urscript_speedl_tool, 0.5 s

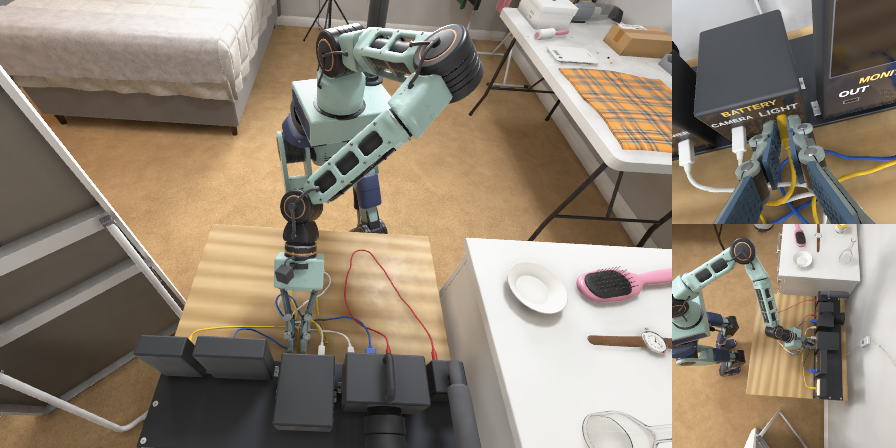R -42 674 211, -1 71 -71, -100 0 1, 11. Camera 735, 4 79 61, 100 -6 0

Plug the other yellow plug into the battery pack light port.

speedl(in_tool([-0.002, 0.000, -0.001, 0.00, -0.01, 0.00]), a=5)
rq_move(208)
